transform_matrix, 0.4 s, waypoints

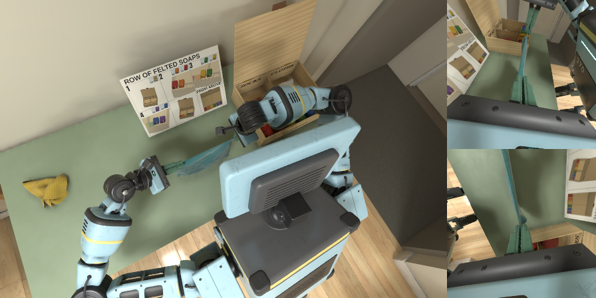R 421 -43 1084, 8 0 -100, 100 1 8, 2. L 423 190 1078, 3 -89 -46, -100 0 -7, 2. Base. Camera 225 214 1868, 22 -23 -95, -48 -87 10
right matrix: -0.007 0.997 0.081 0.421 1.000 0.007 0.000 -0.043 0.000 0.081 -0.997 1.084; gripper: 0.002
left matrix: -0.062 -0.998 0.031 0.423 -0.461 0.001 -0.888 0.190 0.885 -0.069 -0.460 1.078; gripper: 0.002
base: 0.000 0.000 0.000

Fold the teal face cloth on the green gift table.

right matrix: 0.000 0.997 0.080 0.452 1.000 0.000 0.000 -0.049 0.000 0.080 -0.997 1.054; gripper: 0.003
left matrix: -0.059 -0.998 0.033 0.459 -0.489 0.000 -0.872 0.193 0.870 -0.067 -0.488 1.048; gripper: 0.003
